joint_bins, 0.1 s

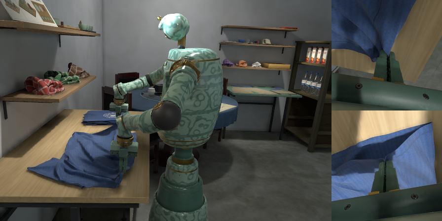R joints 51 54 -69 114 91 -101 -2, 394 -251 896, 4 1 -100, -100 0 -4, 1. L joints 43 72 -77 129 76 -84 -3, 294 303 867, 5 0 -100, -100 -2 -5, 3. Torso joints 391. Base. Camera 174 1282 1397, -5 -96 -26, -100 4 5

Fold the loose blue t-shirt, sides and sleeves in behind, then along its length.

134 132 130 135 134 123 132 0 132 130 131 130 130 126 129 1 128 128 128 128
